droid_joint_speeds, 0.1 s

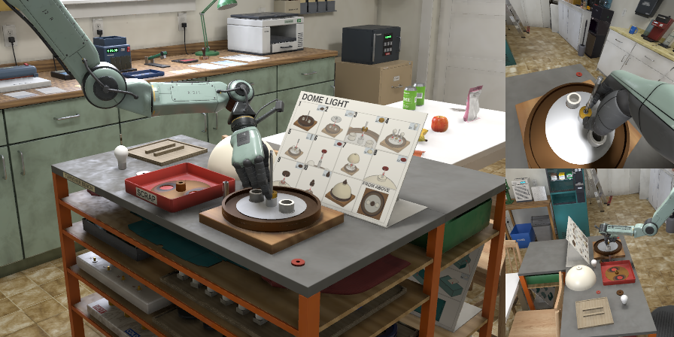R joints 0 25 63 -41 -92 127, 646 -154 87, 30 -17 -94, -50 -87 0, 8, tips 14 36 147, 21 75 150, 8 53 77, -13 50 69. Torso joints 836. Base. Camera 147 -1456 606, 32 90 -31, 94 -34 -1

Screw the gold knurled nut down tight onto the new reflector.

[0.00, 0.51, -0.89, 0.17, -0.27, 0.88, 1.00, 0.000, 0.000, 0.000, 0.000, 0.000, 0.000, 0.000, 0.000, 0.000, 0.000, 0.000, 0.000, 0.000, 0.000, 0.000, 0.00]
